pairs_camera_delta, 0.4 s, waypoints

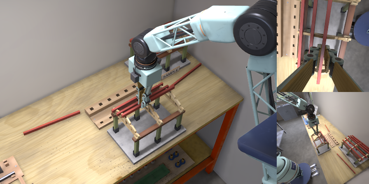R 21 43 1477, -3 66 75, 60 61 -52, 8. Base. Camera 1379, 3 -66 -75

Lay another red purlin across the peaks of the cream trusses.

position x=-1 y=+7 z=+7 grip=-8 | base forward=+0 left=+0 turn_left=+0.0
